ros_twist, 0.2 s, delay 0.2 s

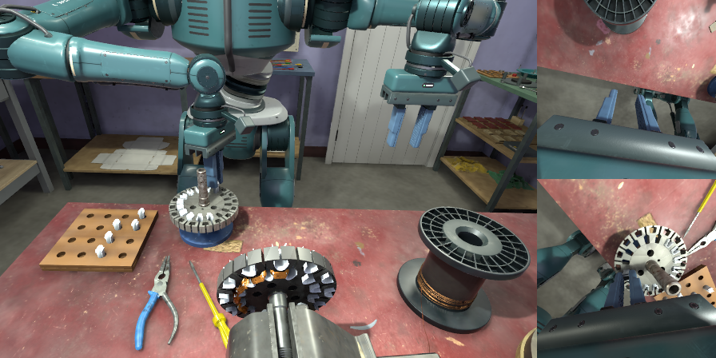R 318 -17 95, 8 3 -100, 92 -38 6, 11. L 332 341 206, -1 1 -100, 0 -100 -1, 33. Base. Camera 844 77 432, -85 3 -53, 0 100 4

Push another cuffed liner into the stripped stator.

right_twist: {linear: {x: 0.001, y: -0.002, z: -0.001}, angular: {x: 0.00, y: 0.00, z: 0.00}}
right_gripper: {position: 0.007}
left_twist: {linear: {x: 0.000, y: 0.000, z: 0.000}, angular: {x: 0.00, y: 0.00, z: 0.00}}
left_gripper: {position: 0.033}
cmd_vel: {linear: {x: 0.000, y: 0.000}, angular: {z: 0.00}}
